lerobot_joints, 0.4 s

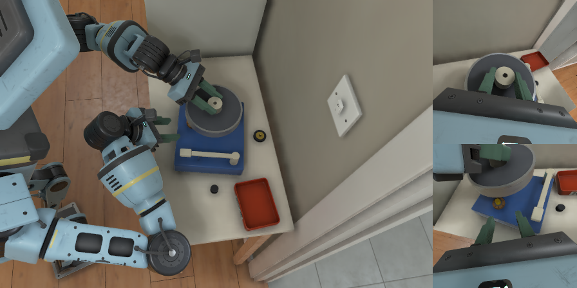R joints 98 38 -68 140 -153 107 79, 496 -142 115, 79 -1 -61, -1 -100 1, 45. L joints 104 2 -59 85 -135 63 23, 623 -153 171, 54 -63 -55, -76 -65 0, 38. Torso joints 329. Base. Camera 301 -576 984, 29 35 -89, 86 -50 9
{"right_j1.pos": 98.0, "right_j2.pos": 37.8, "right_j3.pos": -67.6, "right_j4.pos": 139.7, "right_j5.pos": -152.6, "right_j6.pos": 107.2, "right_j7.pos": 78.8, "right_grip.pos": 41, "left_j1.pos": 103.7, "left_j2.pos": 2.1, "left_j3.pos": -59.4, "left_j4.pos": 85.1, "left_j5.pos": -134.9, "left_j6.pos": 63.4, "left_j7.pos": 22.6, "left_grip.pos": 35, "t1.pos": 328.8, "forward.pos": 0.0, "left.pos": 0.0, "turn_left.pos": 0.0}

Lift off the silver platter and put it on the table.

{"right_j1.pos": 98.0, "right_j2.pos": 37.8, "right_j3.pos": -67.5, "right_j4.pos": 139.7, "right_j5.pos": -152.5, "right_j6.pos": 107.2, "right_j7.pos": 78.8, "right_grip.pos": 41, "left_j1.pos": 103.8, "left_j2.pos": 4.0, "left_j3.pos": -58.7, "left_j4.pos": 86.5, "left_j5.pos": -135.5, "left_j6.pos": 64.7, "left_j7.pos": 24.0, "left_grip.pos": 26, "t1.pos": 328.8, "forward.pos": 0.0, "left.pos": 0.0, "turn_left.pos": 0.0}
